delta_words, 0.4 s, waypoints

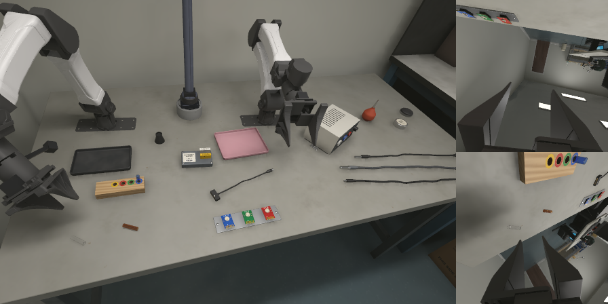R -320 545 327, 58 77 -29, 80 -44 41, 38. L 265 495 530, 11 15 -98, 99 -2 11, 75. Camera 646, 7 72 69, 99 -10 0

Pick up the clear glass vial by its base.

R right 10 down 13 near 29 tipnear 10 ccw 20 tipleft 12 L right 0
